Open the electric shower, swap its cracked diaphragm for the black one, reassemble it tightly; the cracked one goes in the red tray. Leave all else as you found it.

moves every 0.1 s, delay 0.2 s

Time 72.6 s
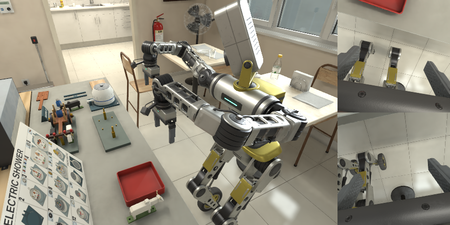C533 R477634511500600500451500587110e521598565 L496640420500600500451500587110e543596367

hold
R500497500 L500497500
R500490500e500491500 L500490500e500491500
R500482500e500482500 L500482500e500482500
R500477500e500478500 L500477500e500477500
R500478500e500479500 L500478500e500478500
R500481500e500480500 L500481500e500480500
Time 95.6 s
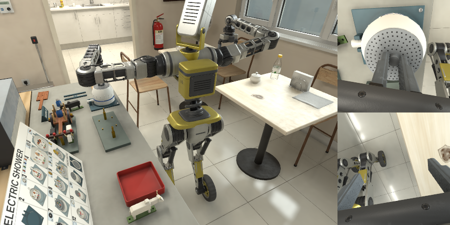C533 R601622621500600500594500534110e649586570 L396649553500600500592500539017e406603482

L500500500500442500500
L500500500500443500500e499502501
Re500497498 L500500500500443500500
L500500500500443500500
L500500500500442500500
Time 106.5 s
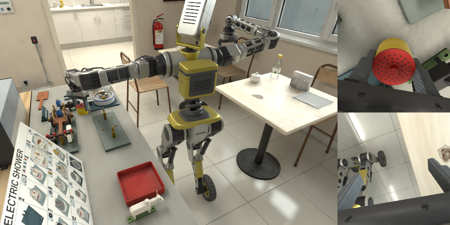C533 R601622621500600500594500534110e649586570 L371674522500600500405500530059e415602467

hold
hold
L500495500
L500485500
L501473501500503500500
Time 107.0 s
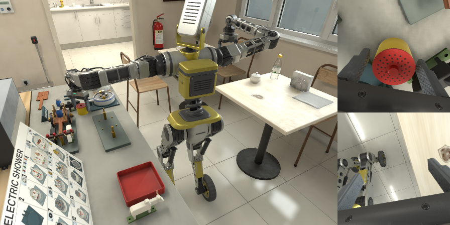C533 R601622621500600500594500534110e649586570 L371673522500600500405500530078e415602467

L502463501500508500500
L504463504500519500500
L509472508500535500500e501504498
L514482511500546500460
L517489513500549500460
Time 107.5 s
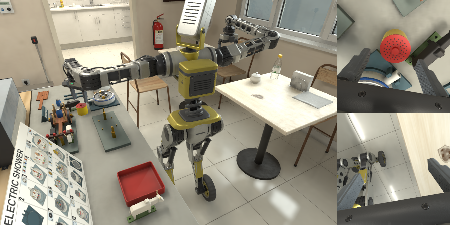C533 R601622621500600500594500534110e649586570 L373656524500600500418500557078e416602466

L518493514500549500465
L519496515500550499500
L519497515500550499500e497502503
L520499515500550500500e497503504
L520500515500549500500e496502505
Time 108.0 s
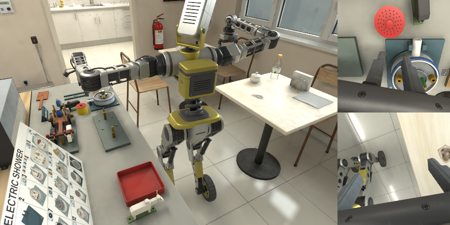C533 R601622621500600500594500534110e649586570 L383652531500600500496500600028e415602467

L520501516500549500500e496501505
L519501516500550500500e495501506
L519502515500550500500e495501507
L518504514500542500500
L516506512500529500500
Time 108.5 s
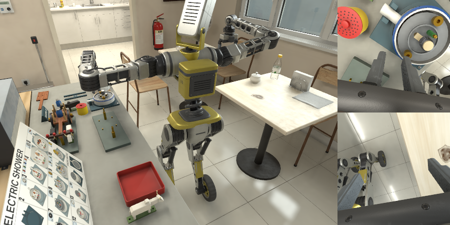C533 R601622621500600500594500534110e648586570 L394653539500600500578500563028e413602469

L511506508500516499500
L505503504
L501501501500501500500
hold
hold
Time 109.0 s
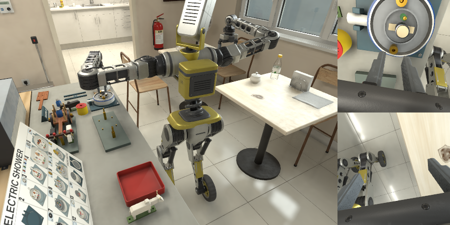C533 R601622621500600500594500534110e648586570 L399655543500600500593500538028e412602472

L500506500500499500497
L500513500
L500519499500500500500
L500521499
L500518500
